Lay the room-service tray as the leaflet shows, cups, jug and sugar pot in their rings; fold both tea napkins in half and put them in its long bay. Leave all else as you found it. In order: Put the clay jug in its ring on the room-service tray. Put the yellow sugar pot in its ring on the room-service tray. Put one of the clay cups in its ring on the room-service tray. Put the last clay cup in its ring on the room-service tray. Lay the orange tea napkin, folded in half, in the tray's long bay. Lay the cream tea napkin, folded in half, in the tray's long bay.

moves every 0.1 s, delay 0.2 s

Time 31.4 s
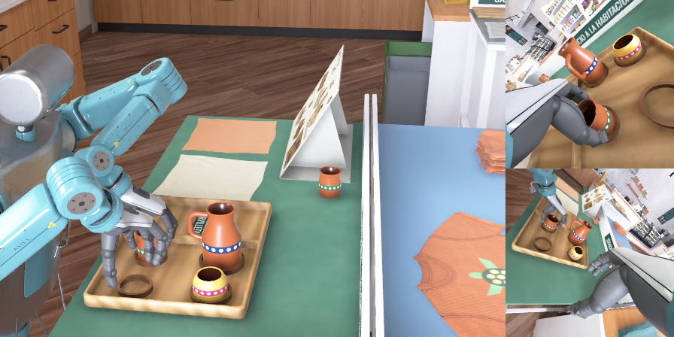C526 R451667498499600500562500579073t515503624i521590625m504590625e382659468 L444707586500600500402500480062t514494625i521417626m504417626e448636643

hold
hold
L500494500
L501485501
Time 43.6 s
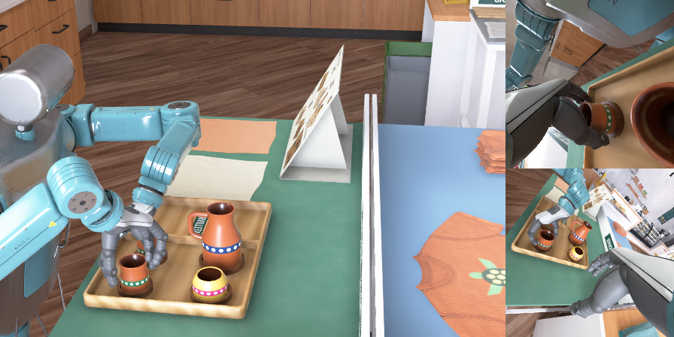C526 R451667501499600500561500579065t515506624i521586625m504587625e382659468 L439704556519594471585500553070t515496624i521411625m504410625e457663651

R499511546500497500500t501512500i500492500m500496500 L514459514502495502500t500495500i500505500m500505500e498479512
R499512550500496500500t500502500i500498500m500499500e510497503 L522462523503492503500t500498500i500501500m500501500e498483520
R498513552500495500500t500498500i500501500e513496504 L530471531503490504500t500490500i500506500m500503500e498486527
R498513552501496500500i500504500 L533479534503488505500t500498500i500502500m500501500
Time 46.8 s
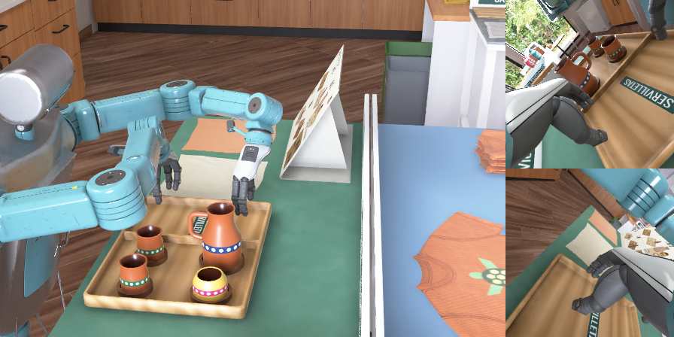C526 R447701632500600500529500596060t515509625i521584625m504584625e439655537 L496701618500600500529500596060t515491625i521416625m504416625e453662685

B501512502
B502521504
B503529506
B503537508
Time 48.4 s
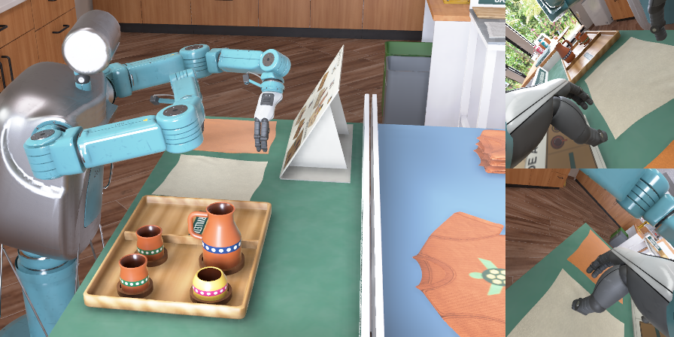C526 R458701730500600500517500599060t515509625i521584625m504584625e461655629 L508701721500600500517500598060t515491625i521416625m504416625e457662778

B505556512
B504550510
B504544509
B503537508
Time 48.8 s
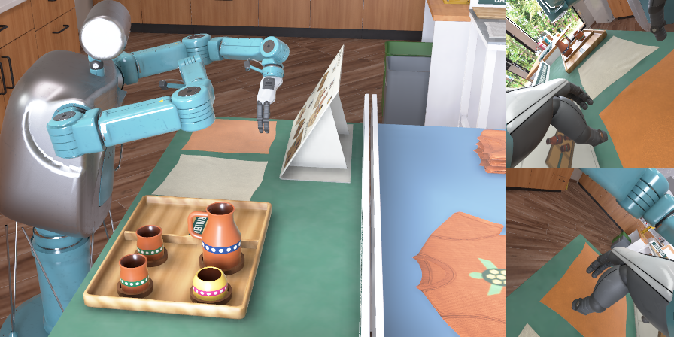C526 R458701755500600499513500599060t515509625i521584625m504584625e466655658 L509701748500600500514500599060t515491625i521416625m504416625e456662807

B503529506
B502521505
B501513503
hold
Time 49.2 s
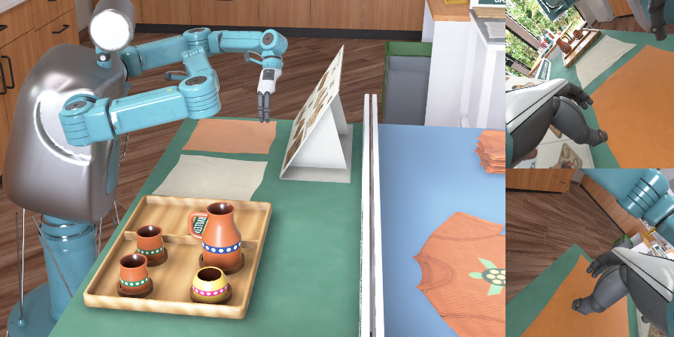C526 R458701771500600500511500599060t515509625i521584625m504584625e468655674 L509701765500600500512500599060t515491625i521416625m504416625e455662823

hold
hold
hold
hold
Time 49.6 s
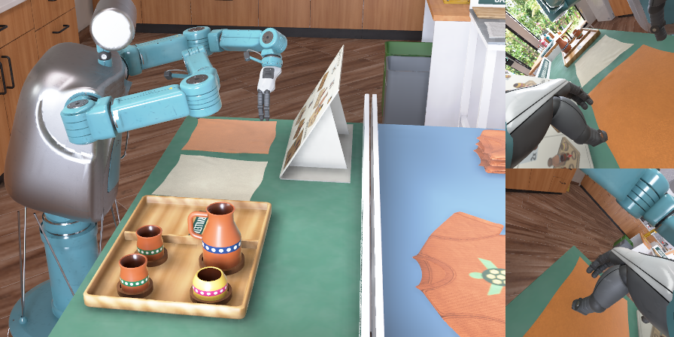C526 R458701771500600500511500599060t515509625i521584625m504584625e468655675 L509701765500600500512500599060t515491625i521416625m504416625e455662824

hold
R500501500 L500501500
R500505499 L500505499
R500512498500501500500 L500512497500501500500
R501522496 L500522493500502500500
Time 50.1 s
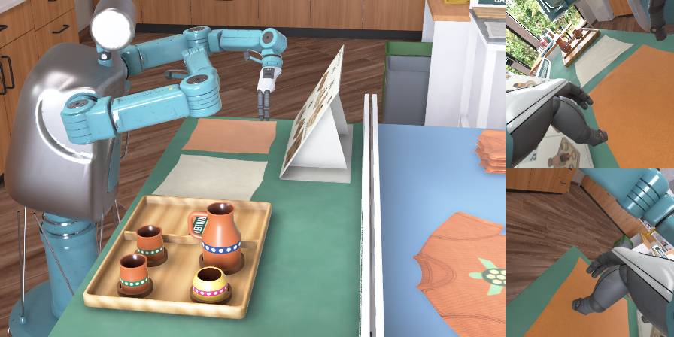C526 R458701771500600500511500599060t515509625i521584625m504584625e468655675 L509701765500600500512500599060t515491625i521416625m504416625e455662824

R501529496500502500500 L500530491500502500500
R501529496 L500529493
R500523498500501500500 L500523496500501500500
R500516499 L500516498
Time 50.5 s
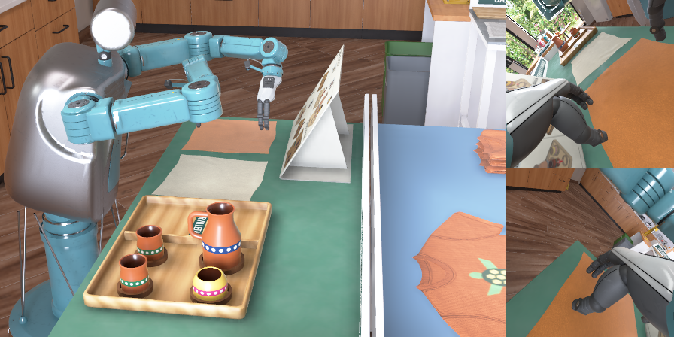C526 R459711770500600500513500599060t515509625i521584625m504584625e469661674 L509711763500600500514500599060t515491625i521416625m504416625e456668823

R500511499 L500511499
R500505500 L500505500
hold
Li500499500
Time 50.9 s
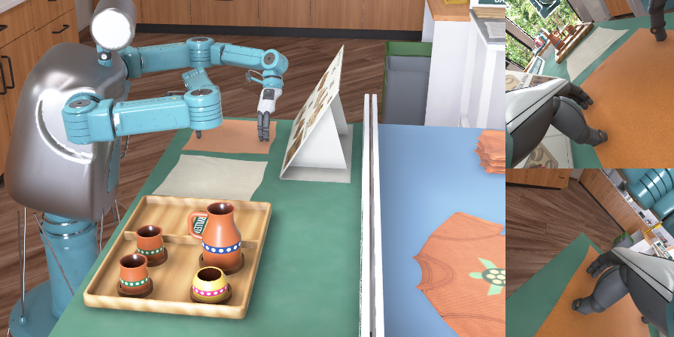C526 R459717769500600500514500599060t515509625i521584625m504584625e469664674 L509717762500600500515500599059t515491625i521416625m504416625e456670822

hold
Rt500503500i500497500m500498501 Lt500497500i500503500m500502500
R500502500t500506500i500495500m500495501 L501502501t500495500i500505500m500505500
R499502500m500495500
Ri500495500m500495500 L501501501t500495500i500505500m500505500
Rt500504500i500495500m500499500 Li500505500m500505500
Ri500495500 Lt500496500i500505500m500505500
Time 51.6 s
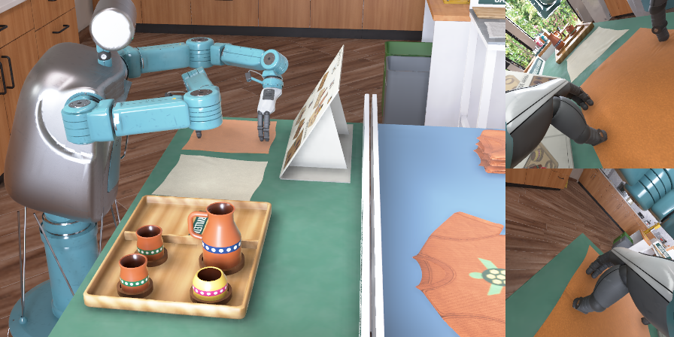C526 R459717769500600500514500599053t515513625i521580625m504582625e469664674 L509717762500600500515500599054t515489625i521420625m504419625e456670822

Rt501504500i500495500 Lt500496500i500505500m500505500
R500502500t501505500i500495500 Lt500496500i500505500m500505500
Ri500494500 Lt500495500i500506500m500505500
Rt500505500i500494500 Li500506500m500505500
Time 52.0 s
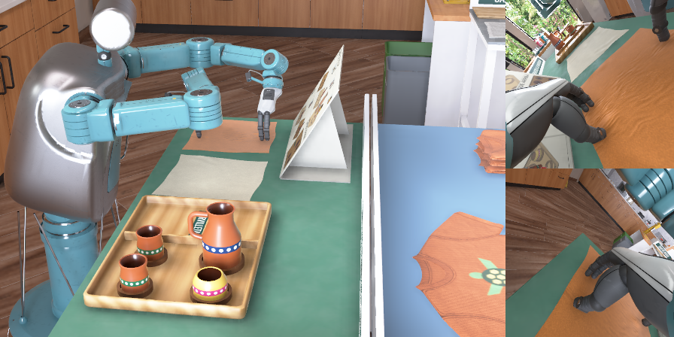C526 R458717769500600500514500599049t515514625i521574626m504582625e469664674 L509717762500600500515500599046t515485625i521423626m504425625e456670822

Rt500505500i500493500 Lt500495499i500506499m500505500
Rt500505500i500492500 Lt499495499i500507499m500505500
Rt500505500i500491499 Lt499495500i500507500m500505500
Rt500505500i500496499 Li500505500m500505500
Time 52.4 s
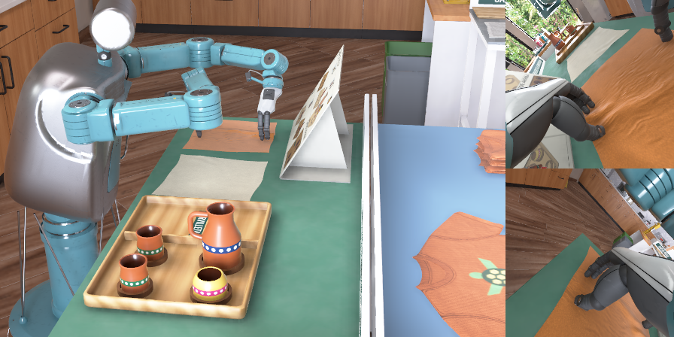C526 R459717770500600500514500599043t515519625i521572626m504582625e469664674 L509717762500600500515500599035t516480624i521427625m504431625e456670822

Rt500505500i500498499 Lt500497500i500506500m500505500
Rt500505500 Lt500496500i500507499m500505500
Rt500505500 Lt500495500i500507499m500505500
Rt500506500 Li500507499m500505500
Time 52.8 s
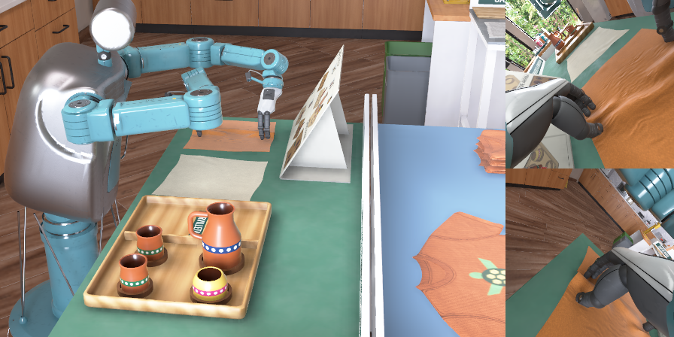C526 R458717769500600500514500599037t515523625i521569626m504582625e469664674 L509716762500600500515500599025t515475624i521433626m504438625e457670822

Rt500507500 Lt500495500m500505500
Rt501507498i500495499m500498499 Lt500495500i500505500m500505500
Rt501515496i500490498m500494499 Lt500495500i500504500m500505500
Rt502522493i500487496m500492499 Lt500493500i500504501m500506500
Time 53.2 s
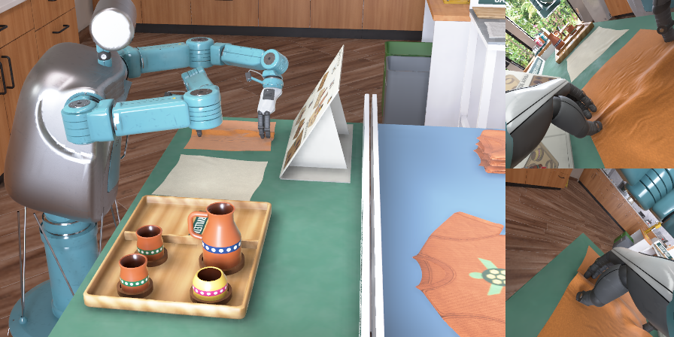C526 R458717769500600499514501599036t515524626i521568626m504582625e469663674 L509716762500600500515500599015t515472625i521439625m504443625e456670822

Rt502520494i500490497 Lt500493499i500505500m500506499
Ri500494498m500495499 Lt500497499i500506500m500506500
Ri500496499m500495499 Li500507500
Ri499495499 L500502499i500506499m500503500
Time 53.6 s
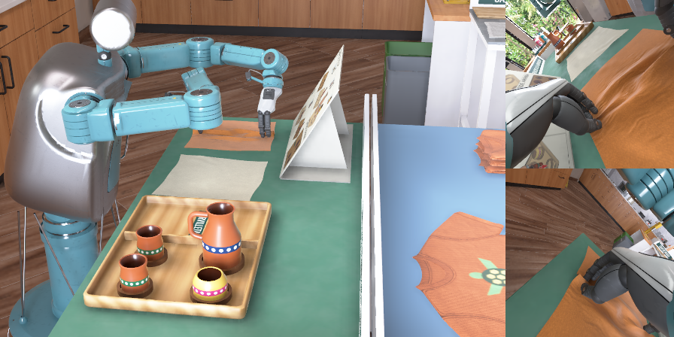C526 R458717770500600500514500599008t516543620i521557623m504576624e469664674 L509716762500600500515500599006t515468625i521444626m504450625e456670822

Rt501506498i499494499m500497500 Li500507499
Rt501507498i499493498m500498500 Lt501492498i499505498m500502499
Ri500493498m500498500 Lt501485496i499508497m501505498
Rt501508497i500492497m500498500 Lt502478493i498511495m501507496
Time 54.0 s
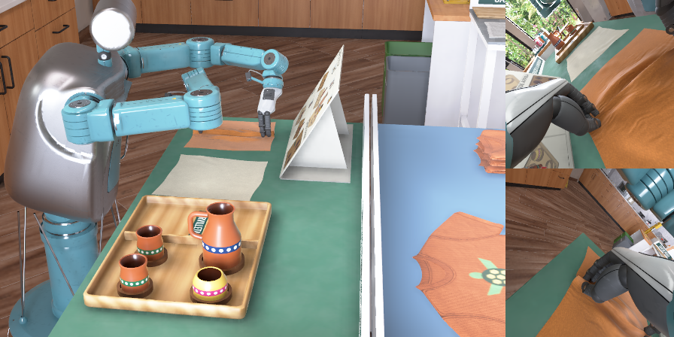C526 R458717769500600500514500599005t516543621i520556623m504570624e469664674 L509717762500600500515500599000t515467624i521452625m504453625e457670822

Rt501509497i500491497m500498500
Li499511495
Rm500499500
Rt501510496i499490497m500498500
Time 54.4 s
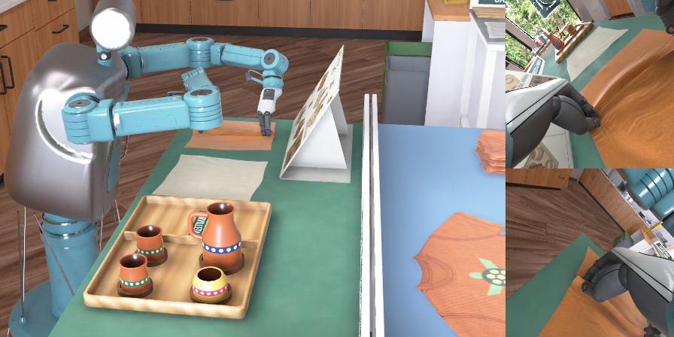C526 R458717769500600500514500599004t516544621i521556624m504568624e469664674 L509717762500600500515500599000t514465624i519452625m504455625e456670822

R500500500 Lt502479493
hold
Rt501511496i499489496m500499500 L500501499
Lt502480492
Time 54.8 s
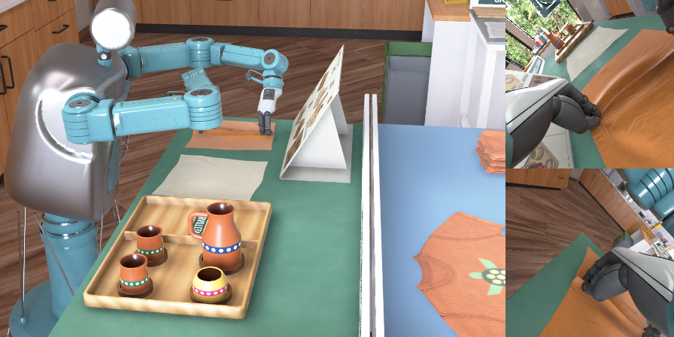C526 R458717769500600500514500599003t516543622i520556624m504566624e469664674 L509717762500600500515500599000t515463624i524453625m504455625e456670822

Rm500499500 Li495511495
Rt502512495
Rm500499500
Ri500488496 Li499513494
hold
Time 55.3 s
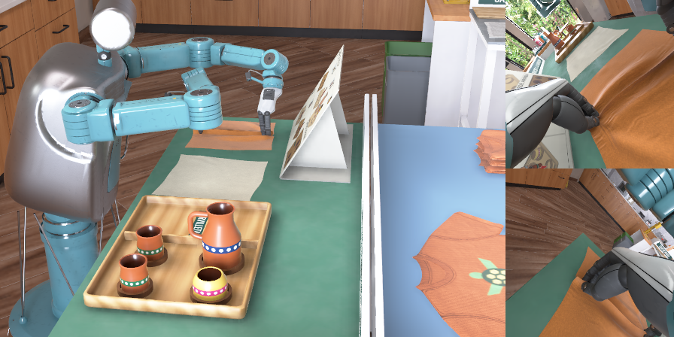C526 R458717769500600500514500599002t516544622i520556625m504565624e469664674 L509717762500600500515500599000t513463624i519452625m504455625e456670822

hold
Rt501513495m500499500 Li495509496
hold
R500498500i499488495 L500497500e499495501
R500493500t501514495e499491501 L500492500
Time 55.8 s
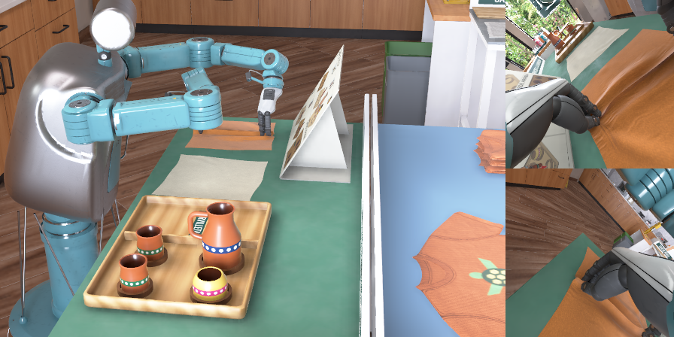C526 R459717769500600500514500599001t516543622i521555625m504564623e469664674 L509717762500600500515500599000t515463624i525455624m504454625e457670822

R499482500m500499500 L500482500
R499471500i499487495 L500472500
R499462500 L501463500
R500457500t501514494i499486495m500499500 L501456500
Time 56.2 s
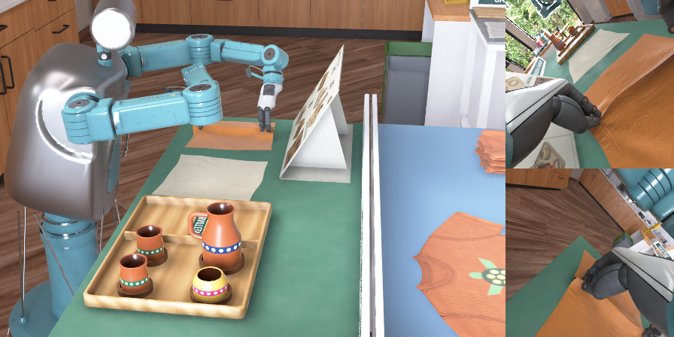C526 R458710769500600500514500599000t516544623i521556625m504563623e468659674 L509710762500600500515500599000t515463624i525455624m504454625e456666822

R499454500 L501454500e501476493
R499453500 L501454499e500474491
R499457500i498486494 L501457500
R499462501 L500461500
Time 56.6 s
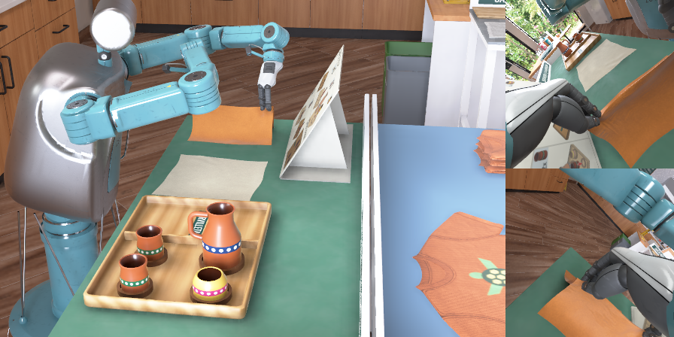C526 R458691769500600500514500599000t514545622i522556626m504562623e467650674 L510691762500600500515500599000t515463624i525455624m504454625e457657819

R500472501 L501472500
R500481500m500499500 L501482500
R500491500 L500491500
R500497500
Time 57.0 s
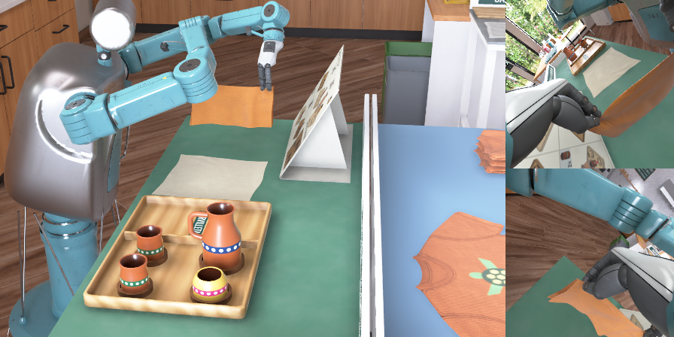C526 R458678769500600500514500599000t513545622i520556626m504562623e465644675 L510678762500600500515500599000t515463624i525455624m504454625e457651815

hold
hold
hold
hold
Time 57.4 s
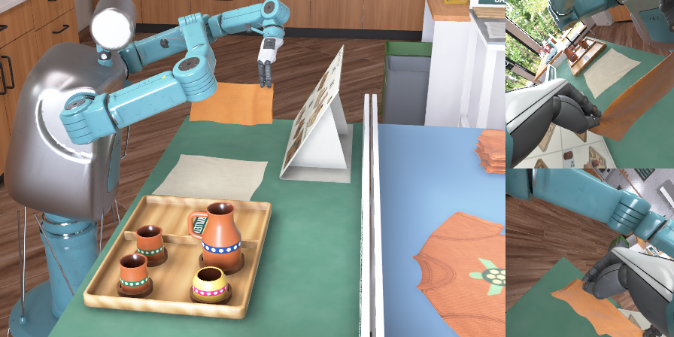C526 R458677769500600500514500599000t513545622i520556626m504561623e465644675 L510677762500600500515500599000t515463624i525455624m504454625e457650815

hold
hold
hold
hold
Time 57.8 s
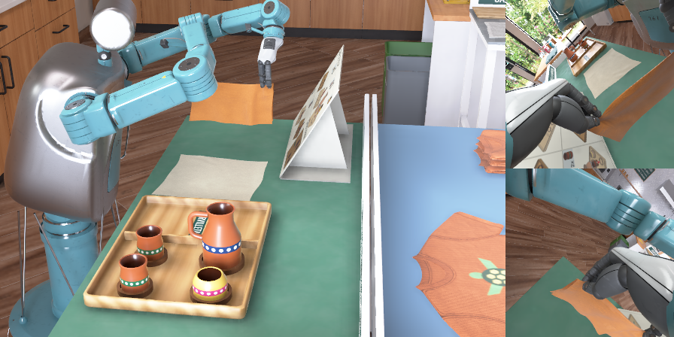C526 R458677769500600500514500599000t513545622i520556626m504561623e465644675 L510677762500600500515500599000t515463624i525455624m504454625e457650815

hold
hold
hold
hold
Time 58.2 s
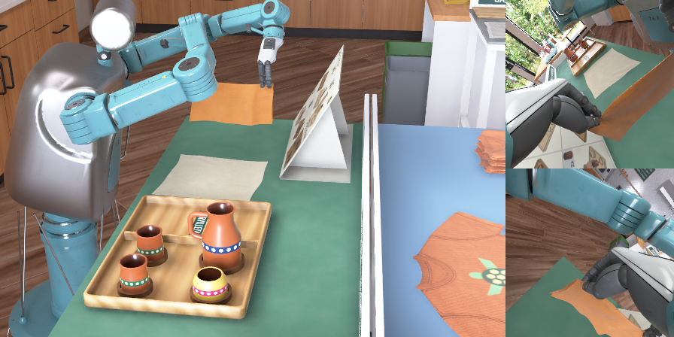C526 R458677769500600500514500599000t513545622i520556626m504561623e465644675 L510677762500600500515500599000t515463624i525455624m504454625e457650815

hold
B500495495
B500485482
B499471465
B499458450
B498450440
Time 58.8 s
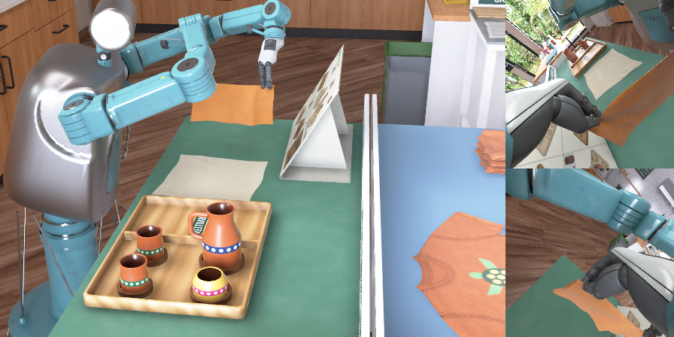C526 R460677758500600499519501598000t513545622i520556626m504561623e462644663 L512677748500600500520500598000t515463624i525455624m504454625e462650804

B497446435
B497446435
B498450441
B499459451
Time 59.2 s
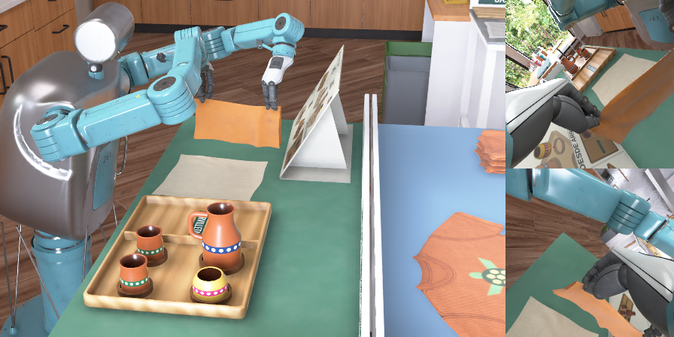C526 R464677720500600500535500594000t513545622i520556626m504561623e447644621 L512677701500600500536500593000t515463624i525455624m504454625e474650759

B499471465
B499486482
hold
hold
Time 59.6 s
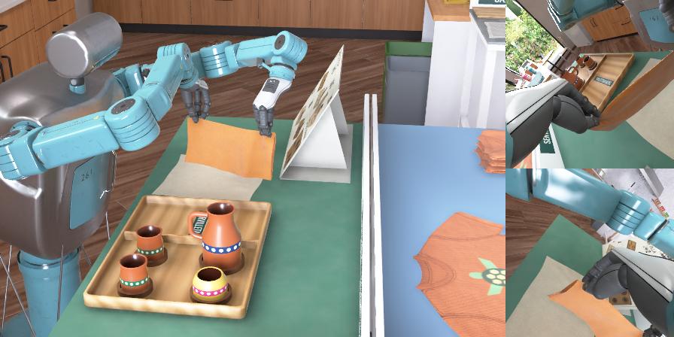C526 R461677689500600500547500588000t513545622i520556626m504561623e434644598 L507677664500600501549499587000t514463624i525455624m504454625e477650732

hold
hold
hold
hold
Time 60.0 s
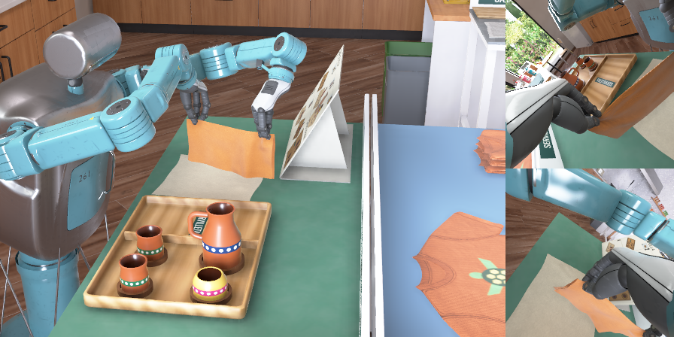C526 R461677690500600500548500588000t513545622i520556626m504561623e435644599 L507677665500600500548500587000t514463624i525455624m504454625e477650733

hold
hold
hold
hold
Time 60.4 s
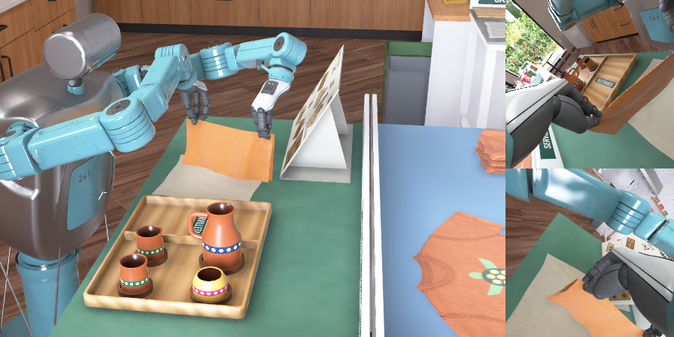C526 R461677690500600500548500588000t513545622i520556626m504561623e435644599 L507677665500600500548500587000t514463624i525455624m504454625e477650733

hold
hold
hold
hold
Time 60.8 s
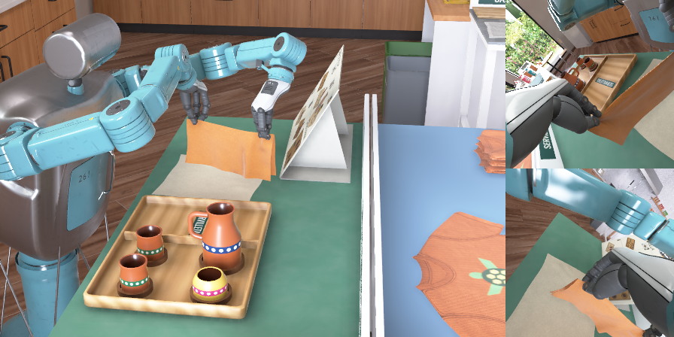C526 R461677690500600500548500588000t513545622i520556626m504561623e435644599 L507677665500600500548500587000t514463624i525455624m504454625e477650733

hold
hold
hold
hold
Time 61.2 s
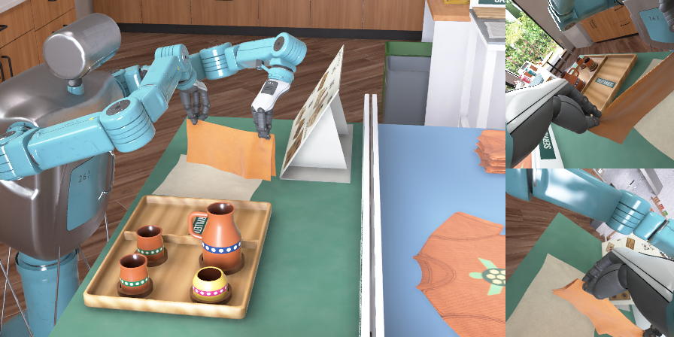C526 R461677690500600500548500588000t513545622i520556626m504561623e435644599 L507677665500600500548500587000t514463624i525455624m504454625e477650733

R498500496500499500500 L499500498500499500500
R496501491500498500500 L498501494500498500500
R493502482500496500500 L496502489500496500500
R491503474500494500500 L493503484500494500500
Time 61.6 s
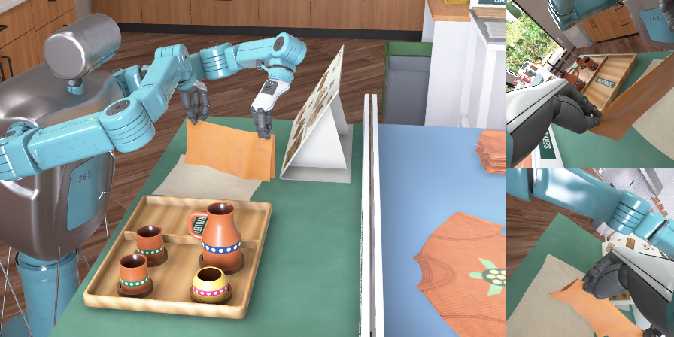C526 R461677689500600500547500588000t513545622i520556626m504561623e434644597 L507677664500600500547500588000t514463624i525455624m504454625e477650733

R488503466500492500500 L492503480500492500500
R486503462500491500500 L491504477500491500500
R485504461500491501500e486512464 L490504476500491500500
R485504461500491501500 L490504476499491500500
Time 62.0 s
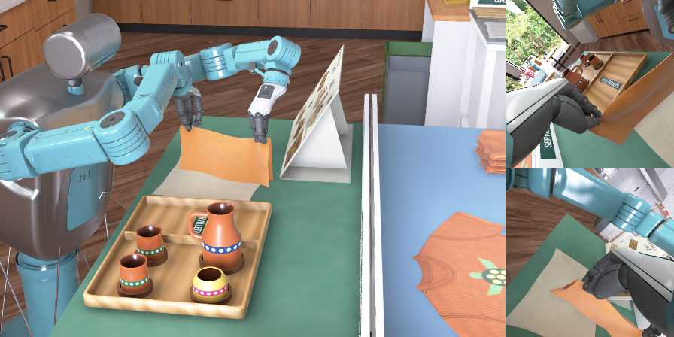C526 R456679675501600500536500593000t513545622i520556626m504561623e431649584 L504679655500600500537500593000t514463624i525455624m504454625e477651731

R485504461500491500500 L491503476499491500500e499495493
R485504461499491500500 L491504477500491500500
R486505461499491501500 L491505477500491500500
R487507463499491501500 L491508478500492500500
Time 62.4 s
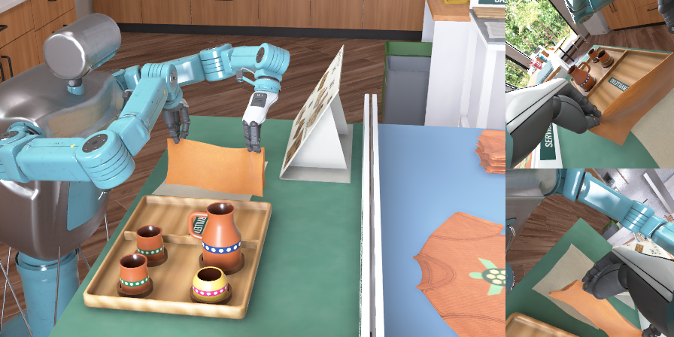C526 R449680658501600500524500597000t513545622i520556626m504561623e424655570 L500680645500600500525500597000t515463624i525455624m504454625e476649728

R490514470500493501500 L493514481500494500500
R493520478500496500500i500485495 L495520485499496500500
R496525483 L497525486499498500500
R497526484i500485494e485513487 L498526485e502509490
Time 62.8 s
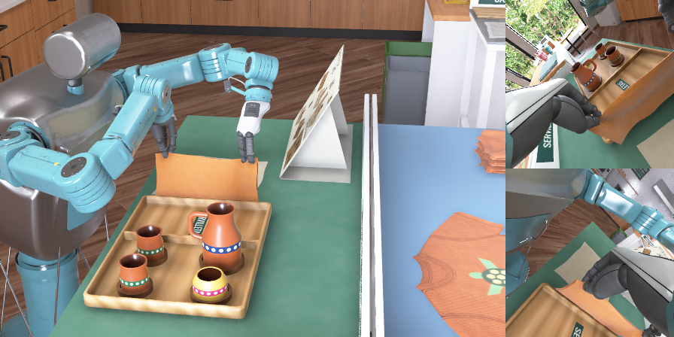C526 R445686645500600500514500599000t513545622i520556626m504561623e416663560 L496686637500600500515500599000t515463624i525455624m504454625e477651725

R497526482499500501500t504515494i500485494m500499500 L497526482
R497524479 L497524479
R497524477 L497524477
R497523476 L497524477
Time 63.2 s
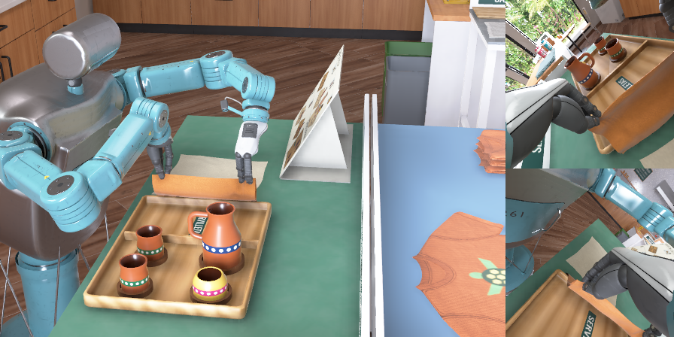C526 R444697637500600499514501599000t513545622i520555626m504561623e409669554 L495697630499600500515500599000t515463624i525455624m504454625e477655719

R496522477 L496523477
R497521477 L497521477
R497518477 L497518477
R497515477 L496514477
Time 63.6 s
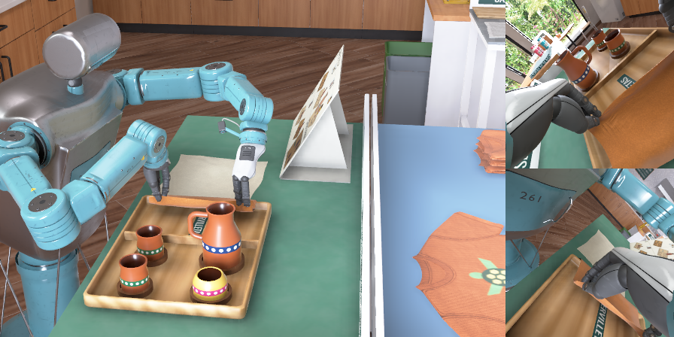C526 R442706627500600500514500599000t513545623i520555626m504561623e400675548 L494706620500600500515500599000t515463624i525455624m504454625e476661710

R497511478 L496510477e492503476
R497508479 L497508479m501506497
R498505483t503507497i500491496m500501500 L498506484t502487495i496503498m500500498
R498503488t502493500i501502498m500504501 L498504489t501500499i497491501m499488500
